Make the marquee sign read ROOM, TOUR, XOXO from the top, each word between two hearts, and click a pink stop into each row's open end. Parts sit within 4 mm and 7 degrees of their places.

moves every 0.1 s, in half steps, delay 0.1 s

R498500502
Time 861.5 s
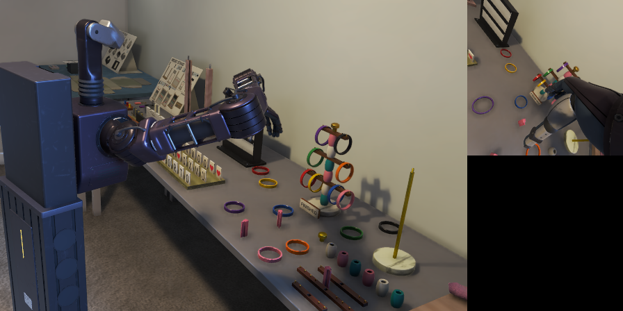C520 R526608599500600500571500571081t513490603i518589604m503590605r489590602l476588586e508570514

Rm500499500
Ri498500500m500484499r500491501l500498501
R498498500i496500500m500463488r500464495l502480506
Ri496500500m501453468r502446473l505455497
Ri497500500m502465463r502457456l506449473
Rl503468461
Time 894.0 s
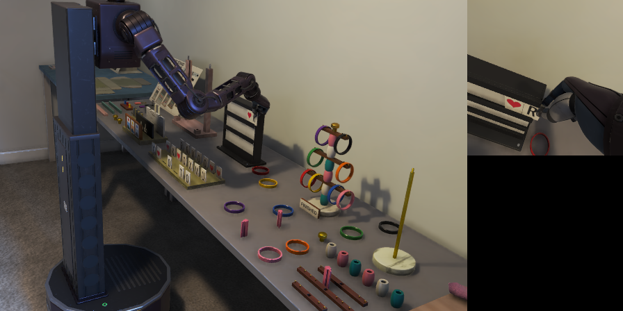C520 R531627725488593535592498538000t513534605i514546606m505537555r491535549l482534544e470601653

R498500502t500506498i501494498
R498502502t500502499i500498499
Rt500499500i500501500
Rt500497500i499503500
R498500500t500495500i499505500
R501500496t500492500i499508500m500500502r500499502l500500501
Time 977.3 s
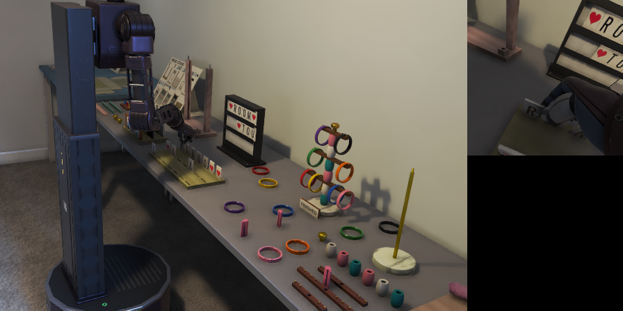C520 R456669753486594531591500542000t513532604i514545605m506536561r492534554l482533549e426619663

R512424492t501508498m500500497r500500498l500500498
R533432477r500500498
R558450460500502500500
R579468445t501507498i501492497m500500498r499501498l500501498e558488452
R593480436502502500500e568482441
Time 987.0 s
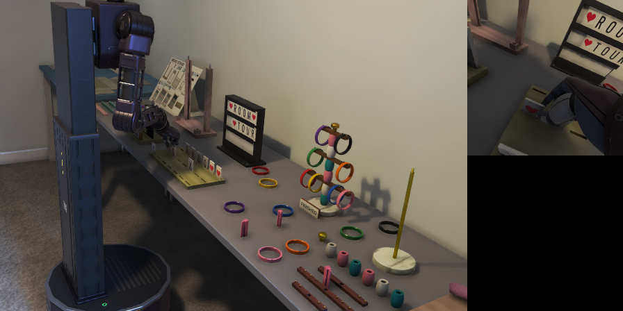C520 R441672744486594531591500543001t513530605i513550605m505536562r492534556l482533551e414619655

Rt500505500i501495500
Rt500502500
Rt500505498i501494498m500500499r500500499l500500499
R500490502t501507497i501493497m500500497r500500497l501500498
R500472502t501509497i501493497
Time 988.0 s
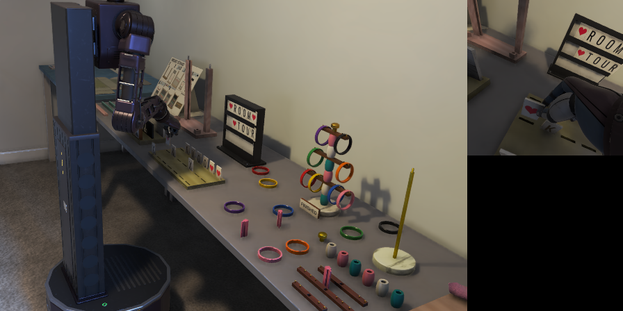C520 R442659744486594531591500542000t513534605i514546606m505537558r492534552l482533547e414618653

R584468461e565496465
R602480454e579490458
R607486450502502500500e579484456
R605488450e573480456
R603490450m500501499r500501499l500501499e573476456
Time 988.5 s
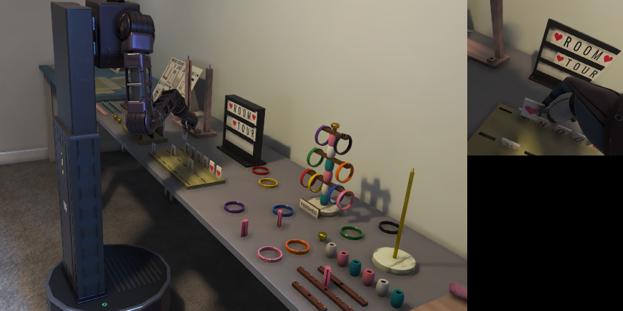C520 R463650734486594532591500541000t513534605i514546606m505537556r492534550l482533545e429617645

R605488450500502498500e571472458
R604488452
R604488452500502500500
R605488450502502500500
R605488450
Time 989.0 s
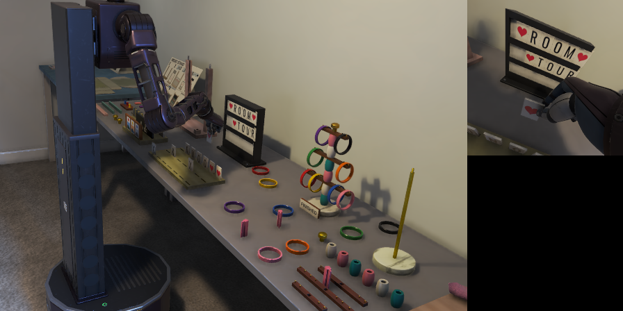C520 R489648721486593533592499540000t513534605i514546606m505538555r492535549l482534544e447609635

R604488452502502498500
R605488458
R610488467500502500500
R608490485500502500500
R606492507
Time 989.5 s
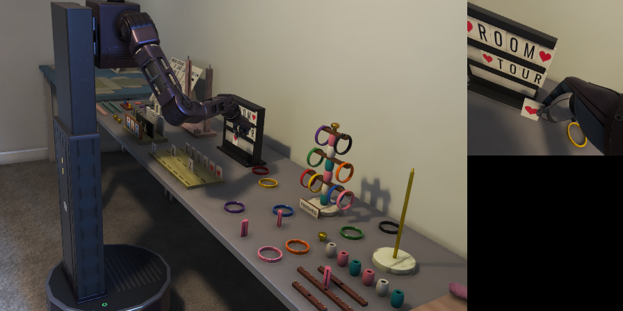C520 R516645710487593535592499539000t513534605i514546606m505538555r492535549l482534544e462600630

R589496524
R566496530
R538498525
R518498515
R506500509
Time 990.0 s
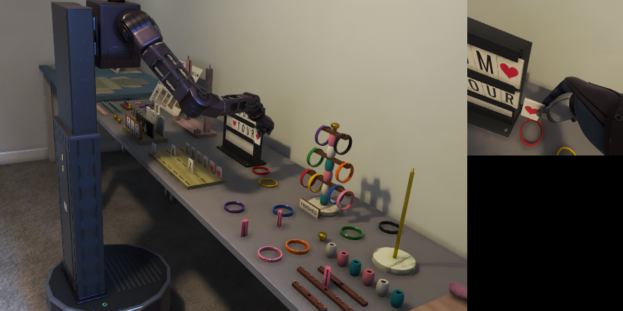C520 R537644714487593535592499539000t513534605i514546606m505538555r492535549l482534544e473596643

hold
hold
hold
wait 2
R496498499
R496496501
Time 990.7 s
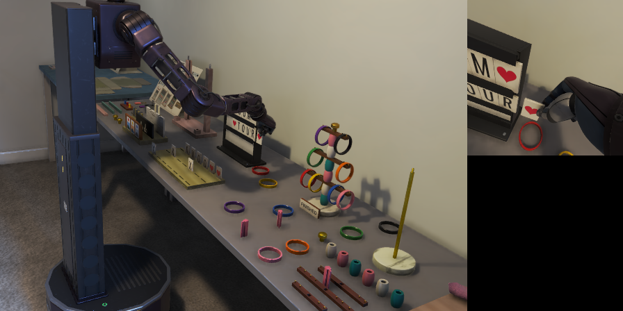C520 R538644715487593535592499539000t513534605i514546606m505538555r492535549l482534544e474596644

hold
hold
hold
R493500507503502494500
R486500512506502491500
R482498521
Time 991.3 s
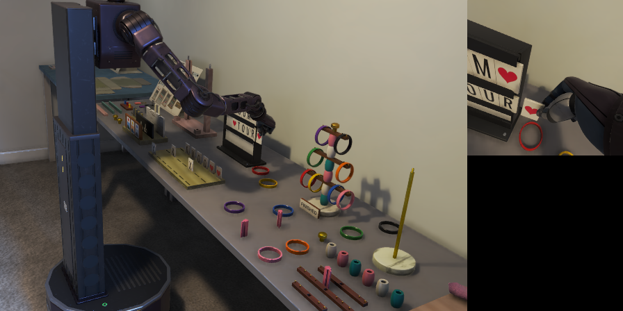C520 R537644715488593535592497538000t513534605i514546606m505538555r492535549l482534544e473596644

R481498527503500496500
R482498531
R480500531
R480500529
R483502525
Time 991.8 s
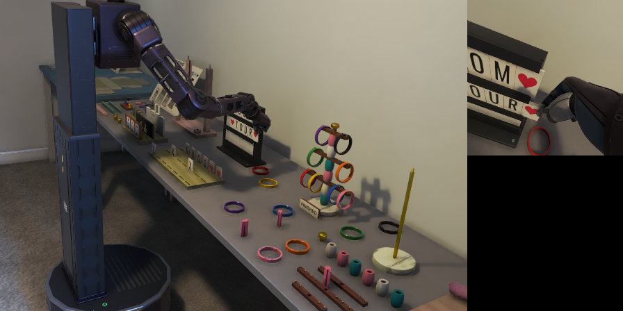C520 R533644722491592538592493538000t513534605i514546606m505538555r492535549l482534544e471599646

R489500516
R495500507t502508498i502491497r500501500
hold
hold
hold
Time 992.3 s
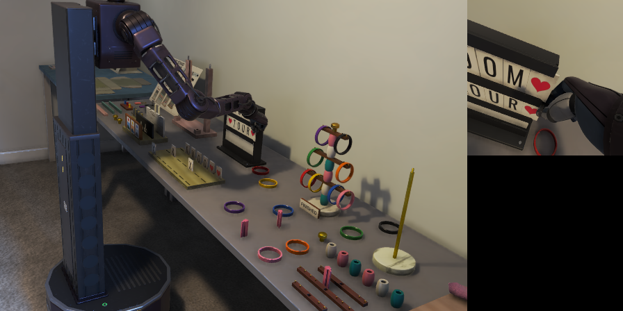C520 R531644725491592538592493538000t513534605i514546606m505538555r492535549l482534544e470601648

hold
R498500502t500504499i500495499
R497500504t500499500i499500500
Rt500498500i500502500
R498502502t500496499i500506500
R498502500t500492499i499512500m500500502r500500501l500500501
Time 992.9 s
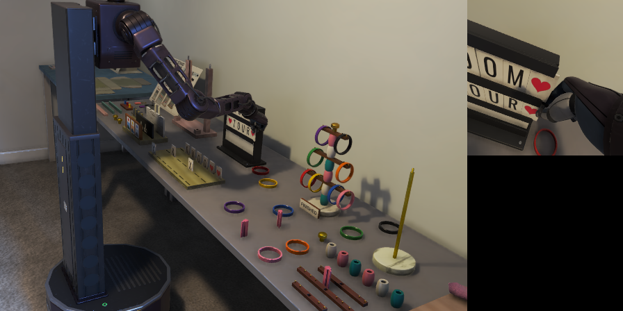C520 R531644725491592538592493538000t513532605i514546606m505538555r492536549l482534544e470601649

R501500494i499514499m500499504r500498503l500499503
R509498481t500496500i499512498m500499506
R512498466i500500498r500500502l500500503
R494498454i500495500r500500502
R467502447m500500502
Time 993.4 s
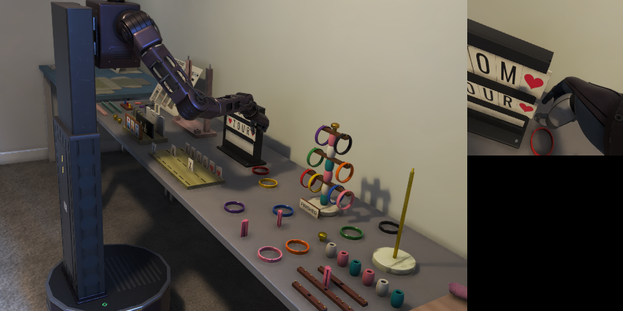C520 R533644722491592538592493538010t513525604i513559605m505536560r492534552l482533547e470600646

R433506443500500502500r500500502l500500501e463498424
R411512443500498502500r500500502l501499502
R401520443498498502500
R401526443495496503500
R403530444495496505500
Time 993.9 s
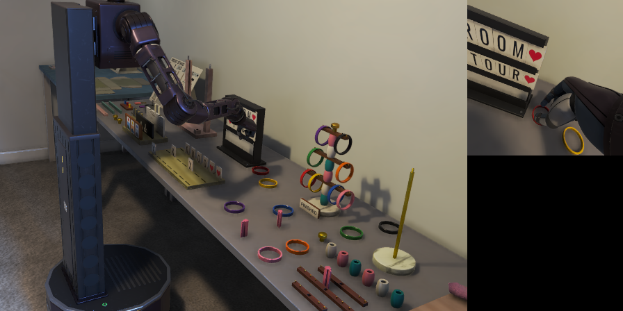C520 R517647707491592537592494538007t513525605i513553606m505536562r492534555l482533550e460600628

R406534444495496505500
R412540447493496503500
R425544456493496503500
R449544470
R472536485
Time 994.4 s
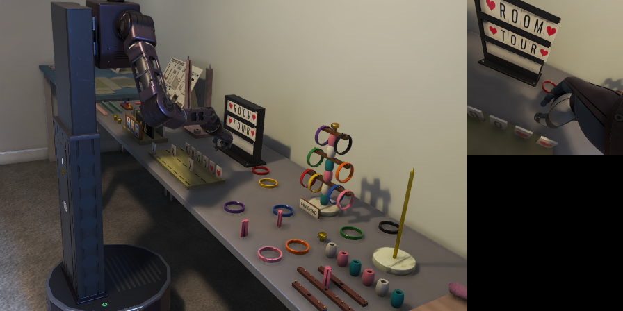C520 R494656693487594532591499541007t513525605i513553606m505536562r492534555l482533550e444598614

R489526496
R496516501
hold
hold
hold
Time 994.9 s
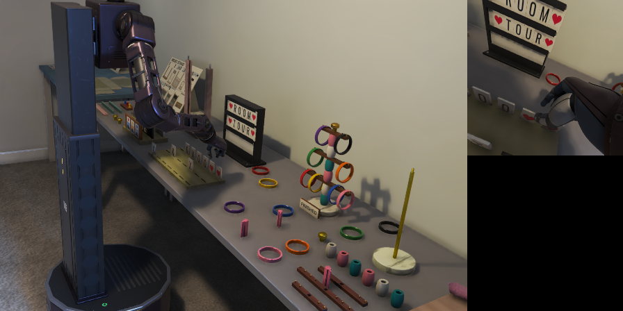C520 R491662691486594531591499542007t513525605i513553606m505536562r492534555l482533550e441599614

hold
hold
R502500500
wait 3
R499510504
R499522504
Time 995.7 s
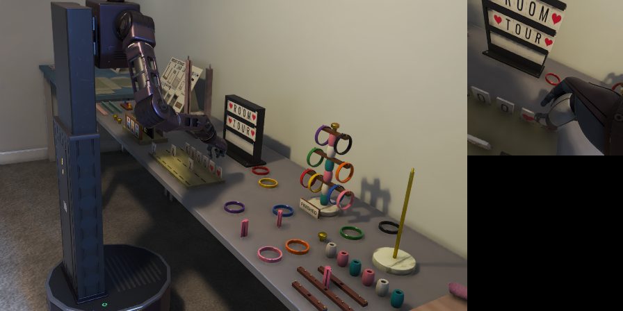C520 R491662691486594531591499542007t513525605i513553606m505536562r492534555l482533550e441599614

R500532502500498502500
R500536502
R500534502
R498528502t500505500i500495500
R500518502
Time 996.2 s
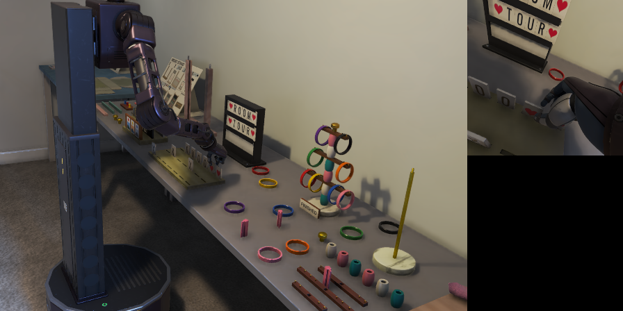C520 R491670691485594531591501542007t513525605i513553606m505536562r492534555l482533550e442601617

R500510502t499505500i500494500
Rt500505500i501494500
Rt500505500i501494500
Rt500505500i501495499
Rt500503499
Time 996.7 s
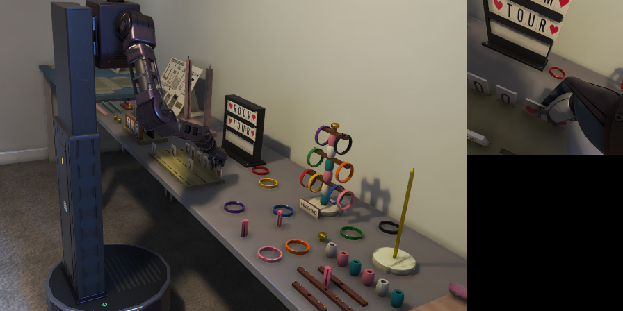C520 R491672691485594531591500542000t513532605i514546606m505536562r492534555l482533550e441602618

Rt501508497i501493497m500500498r500500499l500500498
R500492502t501509496m500500497r500500497
R500474502t501509497
R500452500i501496498m500500497l501500498
R500434500m500500497r500500498
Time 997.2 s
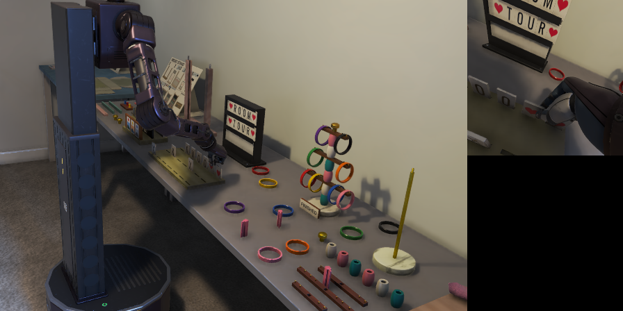C520 R491670691485594531591500542000t512531605i514542605m505536560r492534553l482533548e441601617

R507430505
R526436515m500500498r500500498l500500498
R552452528502502500500
R576474538502504498500
R593492547502504498500t502509497m500501499r499501499l500501499
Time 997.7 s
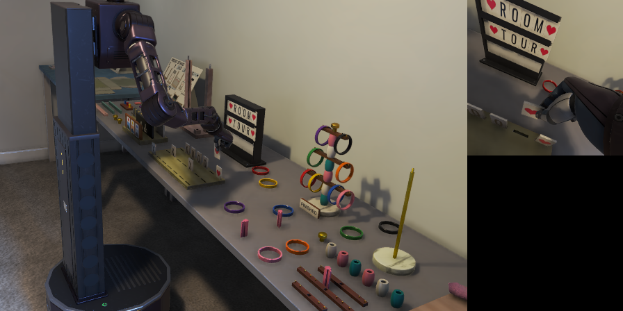C520 R498654695486594532591500542000t512531605i515542605m505536556r492534550l482533546e447597615

R599500551504504499500
R597506550
R594512552502504500500
R590518555
R583524556502502498500
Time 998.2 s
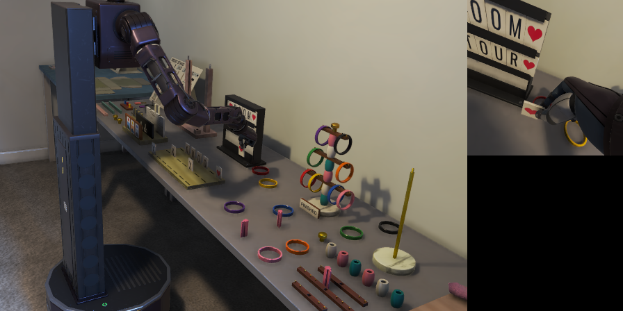C520 R522655707486593535592499539000t513531605i515542605m505537555r491535549l482534545e462600631

R569524547
R550520536
R529514521
R514508513
R505502505i500497499r500501499
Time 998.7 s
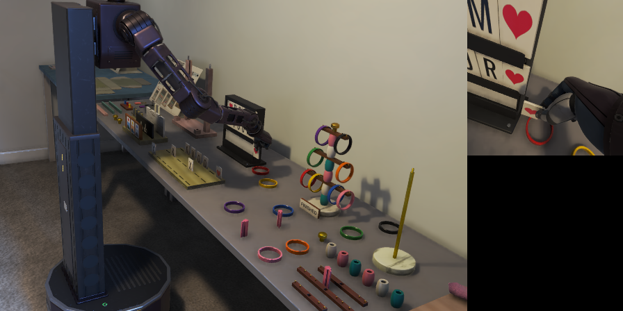C520 R536661717487593536592498539000t513531605i515542605m505537555r491535549l482534545e472599650

R502500502
hold
R498500502
hold
hold
hold
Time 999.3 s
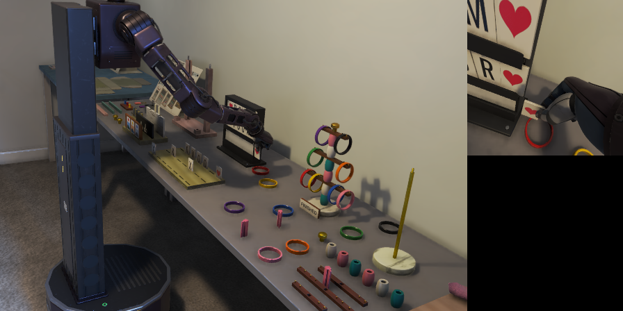C520 R537661717487593536592498538000t513531605i514543605m505537555r491535549l482534545e472599652

hold
hold
R496498499
hold
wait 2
R497498508495500505500
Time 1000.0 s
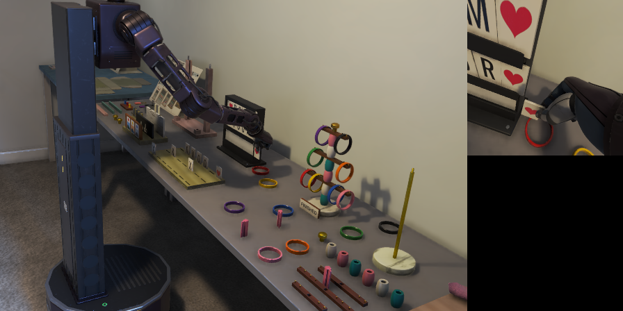C520 R537661717487593536592498538000t513531605i514543605m505537555r491535549l482534545e472599651

R496498513490500508500
R490498521491502506500
R487498524
R483498525
R483498527
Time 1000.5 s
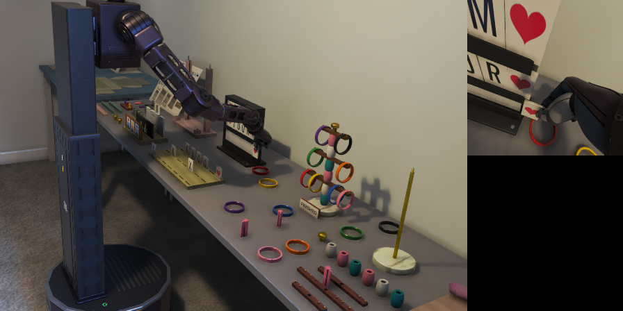C520 R535661720484594531593504538000t513531605i514543606m505537555r491535549l482534545e473599655

R483500525
R486500522
R489500514
hold
hold
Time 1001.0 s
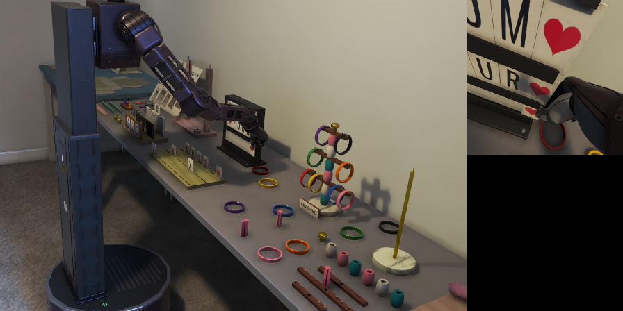C520 R532661726484594531593504538000t513531605i514543606m505537555r491535549l482534545e472600657

hold
R498500502t501505499i500498500
R497502504t500499500i500501500
Rt500498500i500502500
Rt500495500i500504500
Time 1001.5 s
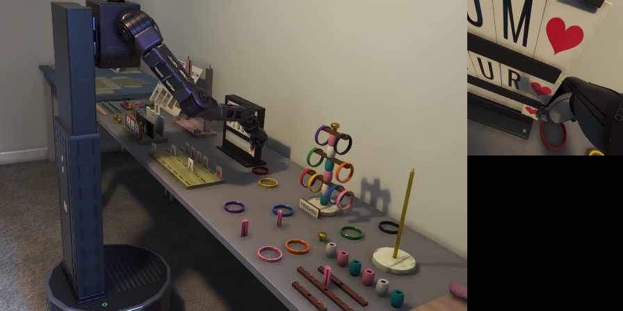C520 R532661726484594531593504538000t513530605i514545606m505537555r491535549l482534545e472601658

R500500500t500492500i499510500m500500502r500500501l500500501
R501498494i498511500m500499504r500498503l500499502
R510498479t500499500i498509500m500499504l501498503
R513496464i499502500m500500504r500498503
R493490452i500499500m500500503r500500502l500500501e498492447
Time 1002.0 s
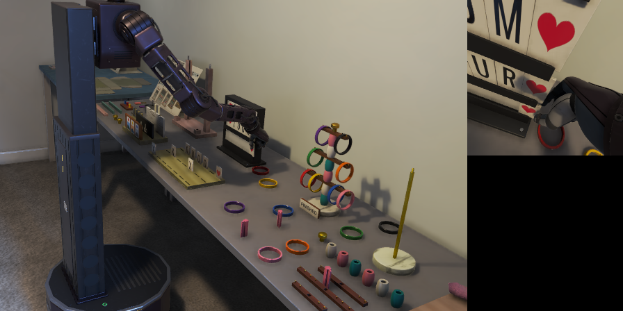C520 R533661723484594531593504538009t513524605i512555605m505536559r492533552l482532547e472600657

R461482446i500498500r500500502l500500501
R425480446500498500500l500500501
R401480449m500500501r500500502
R386484455500498500500l500500501
R383488460500498498500
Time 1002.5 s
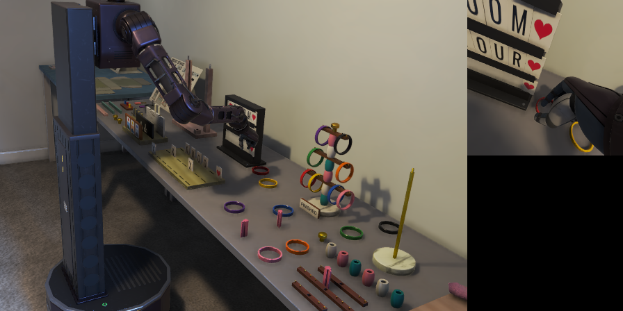C520 R519657710484594531592503538007t513525605i513554606m505536562r492533554l482532549e465600638

R380494466500496498500l500501501
R380496468500496498500
R380498468
R382500468500496498500
R386506469
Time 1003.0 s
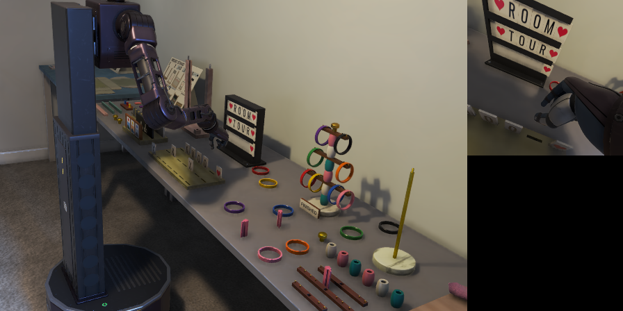C520 R489656701485594531592501540007t513525605i513554606m505536562r492533555l482533550e446601620

R395514473500496498500
R422522480
R455528490
R480526496
R494516501
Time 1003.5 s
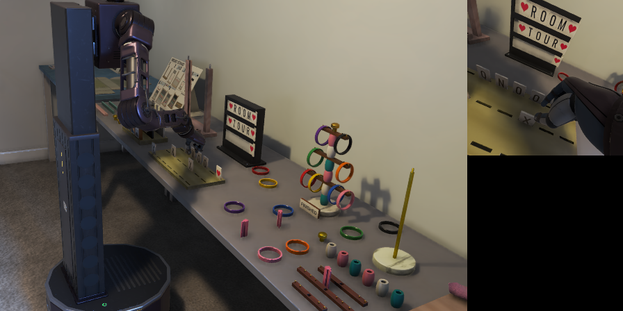C520 R469660695486594531591500542007t513525605i513554606m505536562r492533555l482533550e428600612

R500508502
hold
hold
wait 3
R502500502
R504500503
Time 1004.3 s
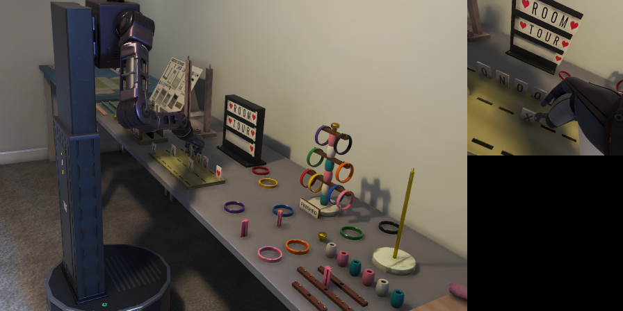C520 R469662695486594531591500542007t513525605i513554606m505536562r492533555l482533550e427601613

hold
hold
hold
R500510502
R500522502
R500532502
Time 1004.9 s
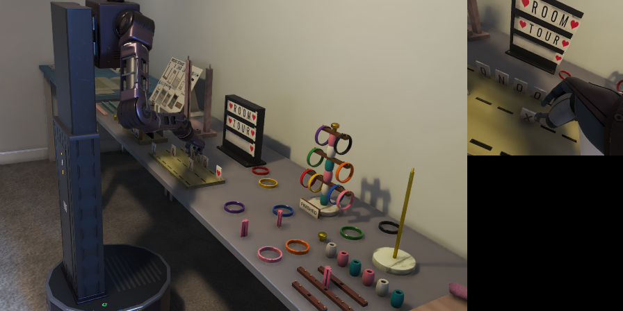C520 R470663695485594531591500542007t513525605i513554606m505536562r492533555l482533550e428601613

R500536502
R498534502
R498528502t500506500i501494500
R500518502
R500510502t500506500i501494500
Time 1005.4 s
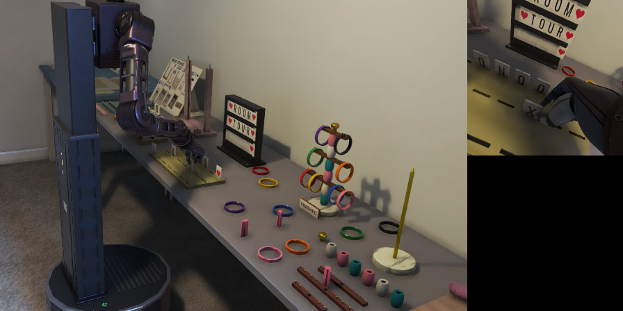C520 R469671695486594531591500542003t513528605i513551606m505536562r492533555l482533550e426603616

Rt500506500i501494500
Rt500506500i501494500
Rt500503499i500496499
Rt501507497i501492497m500500498r500501499l501500499
Rm500500497r500500497l501500498
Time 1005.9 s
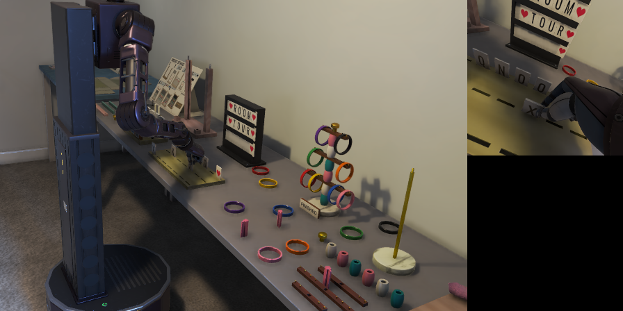C520 R469672695486594531591500542000t513533605i514546606m505537562r492533555l482533550e426604617

R500490502t501510497i502491497
R500472502i501492497m500500497r500500498l500500498e511488486
R500450502t500509497r500500498l500500498
R500430502
R515426505502500500500t501508497m500500497r500500498l500501498
